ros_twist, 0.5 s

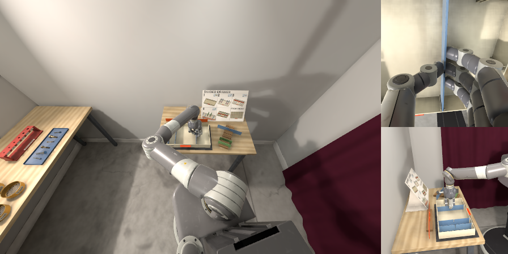R 618 -91 52, -4 -12 -99, -30 -94 12, 0, tips 0 -12 175, 30 8 177, 0 8 178, -30 9 177. Base. Camera 12 136 978, 59 -17 -79, -28 -96 0

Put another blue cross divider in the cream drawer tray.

twist: {linear: {x: 0.000, y: 0.000, z: -0.003}, angular: {x: 0.00, y: 0.00, z: 0.00}}
gripper: {position: 0.000}
thumb: {thumb_x: 0.000, thumb_y: -0.040, thumb_z: 0.019}
index: {index_x: 0.000, index_y: 0.022, index_z: 0.009}
middle: {middle_x: 0.000, middle_y: 0.024, middle_z: 0.009}
ring: {ring_x: 0.000, ring_y: 0.023, ring_z: 0.008}
cmd_vel: {linear: {x: 0.000, y: 0.000}, angular: {z: 0.000}}
